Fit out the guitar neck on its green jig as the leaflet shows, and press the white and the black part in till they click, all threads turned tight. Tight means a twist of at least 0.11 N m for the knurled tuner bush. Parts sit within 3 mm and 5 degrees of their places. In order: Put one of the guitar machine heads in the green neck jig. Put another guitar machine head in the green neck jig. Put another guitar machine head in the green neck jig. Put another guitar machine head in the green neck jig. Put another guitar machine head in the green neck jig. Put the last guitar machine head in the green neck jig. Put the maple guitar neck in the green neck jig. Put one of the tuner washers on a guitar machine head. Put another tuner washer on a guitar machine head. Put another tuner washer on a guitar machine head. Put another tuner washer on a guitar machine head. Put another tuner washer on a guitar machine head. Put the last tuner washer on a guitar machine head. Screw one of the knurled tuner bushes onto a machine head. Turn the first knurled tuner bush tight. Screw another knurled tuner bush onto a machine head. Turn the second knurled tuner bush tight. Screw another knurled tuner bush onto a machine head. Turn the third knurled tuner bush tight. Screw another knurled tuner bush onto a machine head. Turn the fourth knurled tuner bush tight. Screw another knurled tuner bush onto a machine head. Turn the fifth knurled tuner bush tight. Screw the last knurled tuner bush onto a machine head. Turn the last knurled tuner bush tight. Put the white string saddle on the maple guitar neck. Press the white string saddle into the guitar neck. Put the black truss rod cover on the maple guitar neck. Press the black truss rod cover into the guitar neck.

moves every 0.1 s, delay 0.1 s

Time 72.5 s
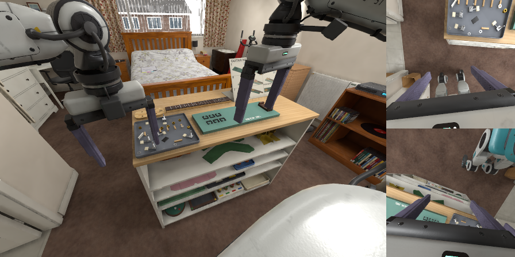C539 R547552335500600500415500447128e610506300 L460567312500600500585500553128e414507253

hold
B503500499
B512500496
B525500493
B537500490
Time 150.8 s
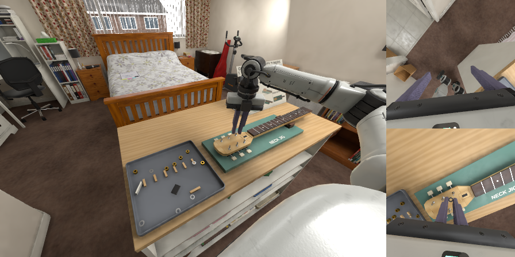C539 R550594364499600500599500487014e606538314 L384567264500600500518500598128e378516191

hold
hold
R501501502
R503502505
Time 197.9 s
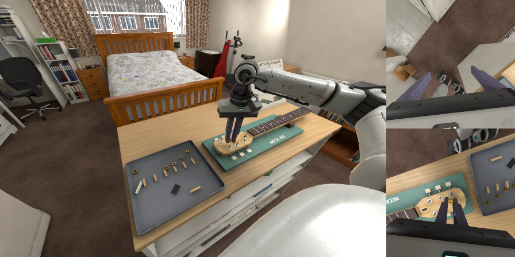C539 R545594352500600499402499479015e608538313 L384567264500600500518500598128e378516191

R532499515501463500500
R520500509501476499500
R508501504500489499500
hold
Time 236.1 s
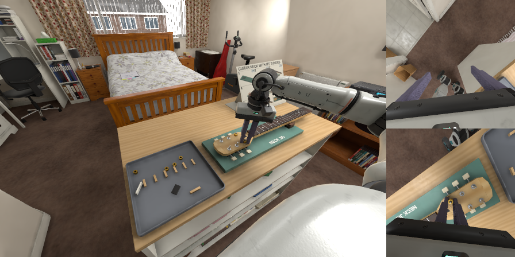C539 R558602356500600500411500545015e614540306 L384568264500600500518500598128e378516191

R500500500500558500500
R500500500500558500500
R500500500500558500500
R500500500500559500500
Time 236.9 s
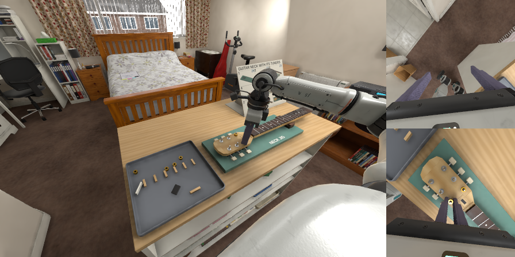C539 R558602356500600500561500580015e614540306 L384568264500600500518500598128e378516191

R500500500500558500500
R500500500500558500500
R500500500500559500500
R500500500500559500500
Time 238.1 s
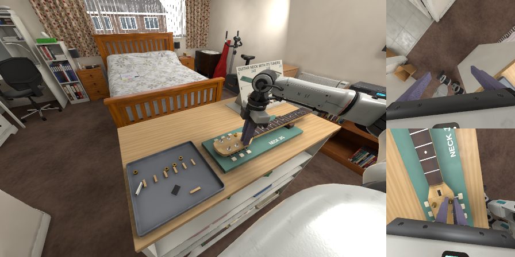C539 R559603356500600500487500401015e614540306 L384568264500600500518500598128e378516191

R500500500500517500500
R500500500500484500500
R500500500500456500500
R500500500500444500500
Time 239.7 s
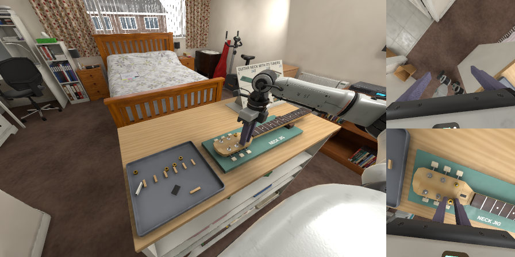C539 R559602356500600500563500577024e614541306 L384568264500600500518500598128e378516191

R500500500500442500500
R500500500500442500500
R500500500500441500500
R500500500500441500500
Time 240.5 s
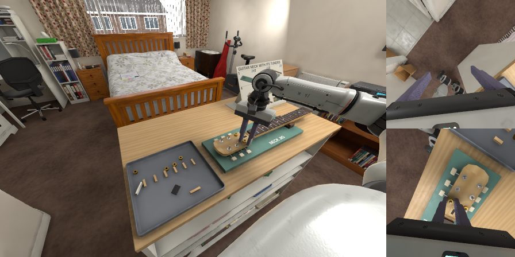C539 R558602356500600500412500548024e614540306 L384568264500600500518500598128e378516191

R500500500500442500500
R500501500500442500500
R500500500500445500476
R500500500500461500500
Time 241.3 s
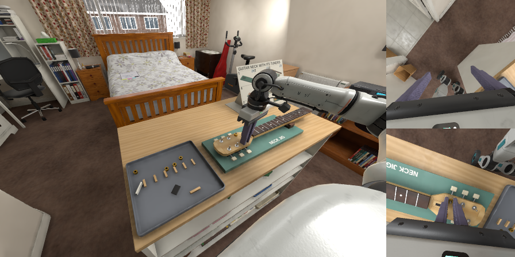C539 R558602356500600500421500439015e614540306 L384568264500600500518500598128e378516191

hold
hold
hold
R500500500500525500500
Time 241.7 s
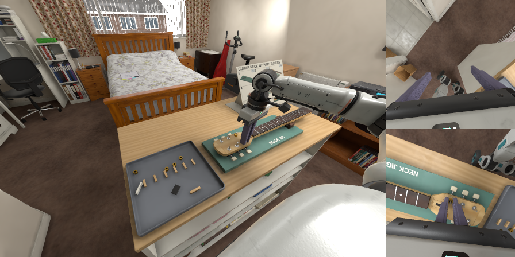C539 R558602356500600500421500439015e614540306 L384568264500600500518500598128e378516191

R500500500500549500500
R500500500500557500500
R500500500500558500500
R500500500500558500500
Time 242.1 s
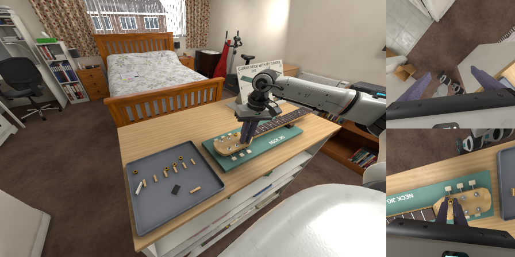C539 R558602356500600500401500514015e614540306 L384568264500600500518500598128e378516191

R500500500500558500500
R500500500500558500500
R500500500500558500500
R500500500500559500500
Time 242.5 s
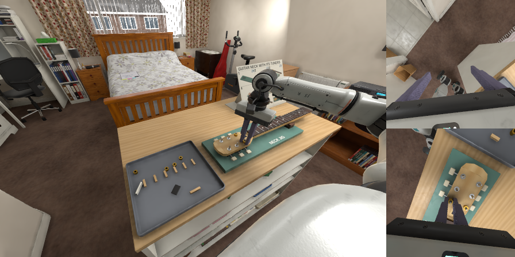C539 R558602356500600500447500585015e614540306 L384568264500600500518500598128e378516191

R500500500500559500500
R500500500500558500500
R500500500500558500500
R500500500500558500500
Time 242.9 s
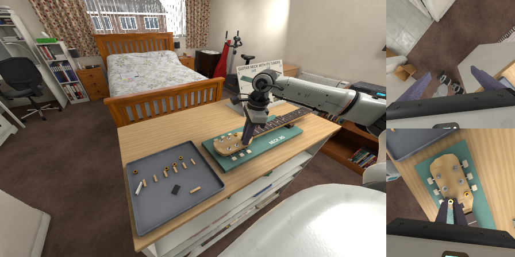C539 R558602356500600500532500595015e614540306 L384568264500600500518500598128e378516191

R500500500500558500500
R500500500500558500500
R500500500500559500500
R500500500500559500500
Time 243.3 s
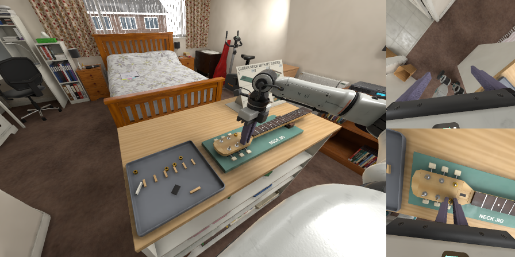C539 R559602356500600500593500536015e614540306 L384568264500600500518500598128e378516191

R500500500500558500500e500497500 Le500501500
R500500500500558500500
R500500500500558500500
R500500500500558500500
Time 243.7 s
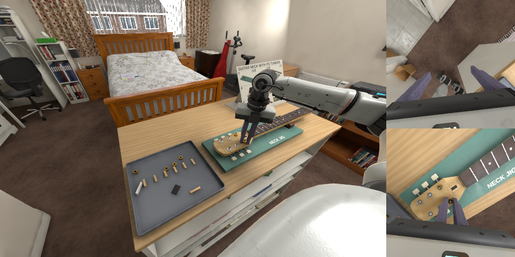C539 R559602356500600500587500452015e614540306 L384568264500600500518500598128e378516191

R500500500500558500500
R500500500500559500500
R500500500500559500500
R500500500500558500500
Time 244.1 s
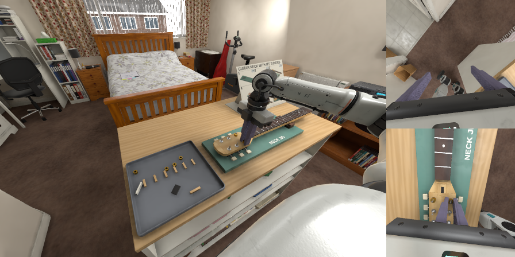C539 R559602356500600500518500402015e614540306 L384568264500600500518500598128e378516191

R500500500500555500510
R500500500500539500500
hold
R500500500500483500500
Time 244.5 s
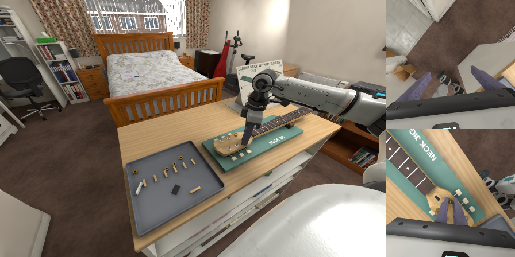C539 R558602356500600500463500407018e614540306 L384568264500600500518500598128e378516191

R500500500500456500500
R500500500500443500500
R500500500500441500500
R500500500500441500500
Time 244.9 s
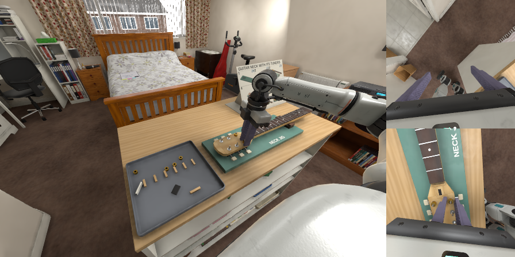C539 R558602356500600500537500407025e614540306 L384568264500600500518500598128e378516191

R500500501500441500500
R500500501500441500500
R500500500500441500500
R500500499500441500500
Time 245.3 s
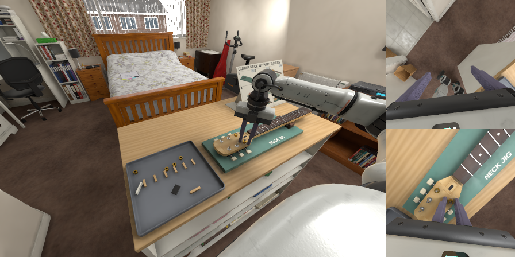C539 R558602356500600500595500470025e614541306 L384568264500600500518500598128e378516191

R500500500500441500500
R500500500500441500500
R500500500500441501500
R500500500500441501500e502496500
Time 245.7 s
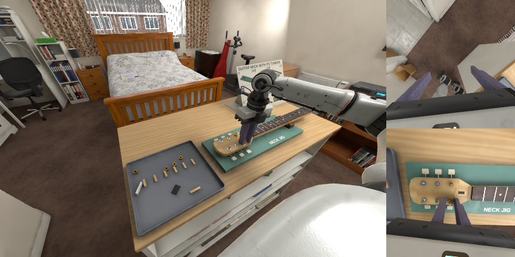C539 R558602356500600500583500556025e614541306 L384568264500600500518500598128e378516191

R500500500500441500500
R500499500500441500500
R500500500500441500500
R500500500500441500500
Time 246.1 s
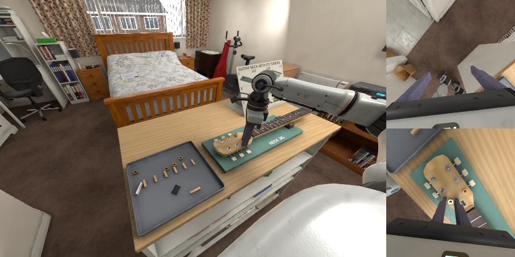C539 R558603356500600500509500600025e614540306 L384568264500600500518500598128e378516191

R500500500500441500500
R500500500500441500500
R500500500500441500500
R500500500500441500500
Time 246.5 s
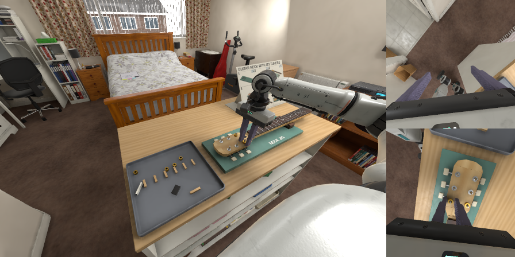C539 R558603356500600500428500570025e614541306 L384568264500600500518500598128e378516191

R500500500500444500475
R500500500500461500500
R500500500500479500500
R500500500500492500500
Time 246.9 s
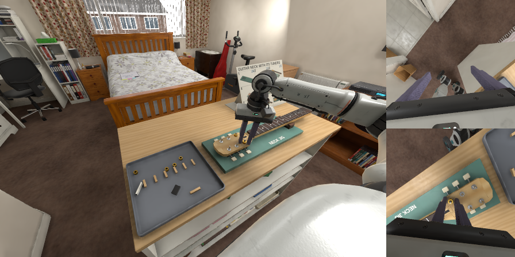C539 R558603356500600500401500517025e614541306 L384568264500600500518500598128e378516191

R500500500500498500500
hold
hold
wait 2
R500500500500520500500
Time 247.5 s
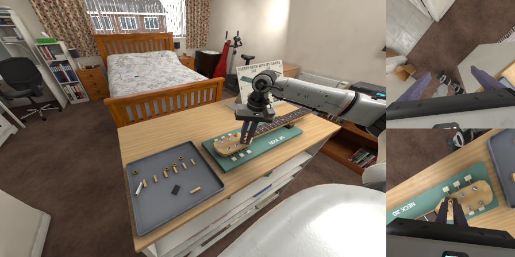C539 R558603356500600500401500515014e614541306 L384568264500600500518500598128e378516191

R500500500500541500500
R500500500500548500500
R500500500500546500500
R500500500500492500500
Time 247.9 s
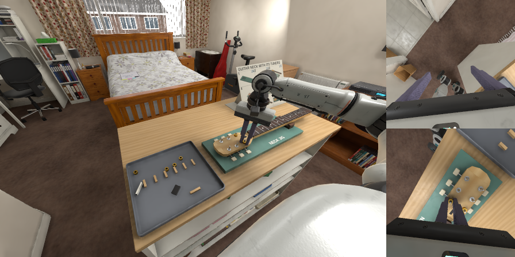C539 R559603356500600500431500572014e614541306 L384568264500600500518500598128e378516191

hold
hold
hold
hold
R500500500500520500500
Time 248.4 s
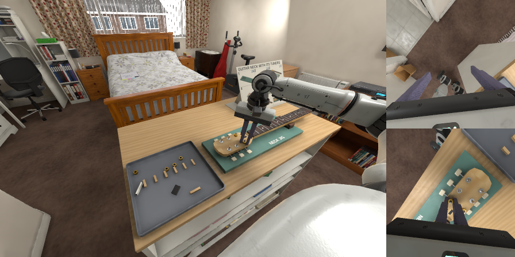C539 R559603356500600500415500553014e614541306 L384568264500600500518500598128e378516191

R500500500500540500500
R500500500500547500500
R500500500500548500500
R500500500500548500500
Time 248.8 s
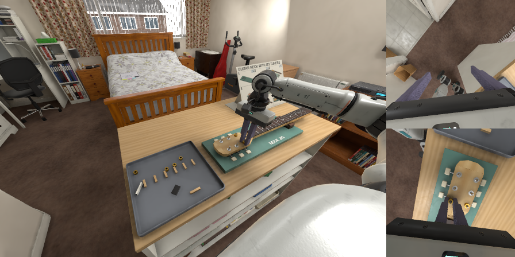C539 R559603356500600500457500590014e614541306 L384568264500600500518500598128e378516191

R500500500500548500500
R500500500500548500500
R500500500500548500500
R500500500500548500500
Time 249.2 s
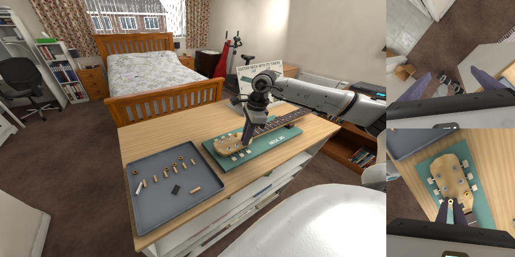C539 R559603356500600500528500596014e614541306 L384568264500600500518500598128e378516191

R500500501500546500500
R500500501500535500500
R500500500500500500500
hold
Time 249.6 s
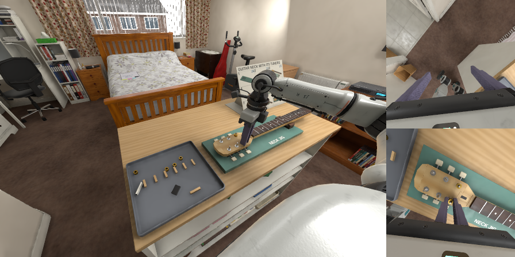C539 R558603356500600500573500568015e614541306 L384568264500600500518500598128e378516191

hold
hold
hold
R500500500500503500500
R500500500500518500500
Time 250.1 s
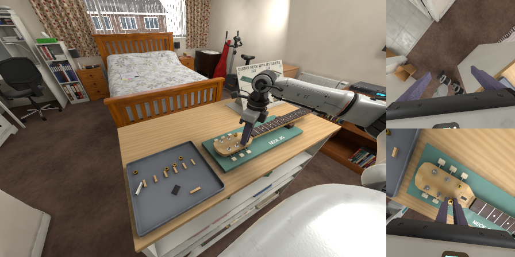C539 R558603356500600500567500574015e614541306 L384568264500600500518500598128e378516191

R500500500500535500500
R500500500500543500500
R500500500500544500500
R500500500500544500500
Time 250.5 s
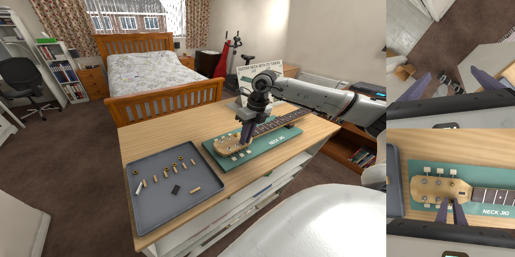C539 R558603356500600500597500526015e614541306 L384568264500600500518500598128e378516191

R500500500500541500511
R500500500500530500500
R500500500500517500500
R500500500500507500500
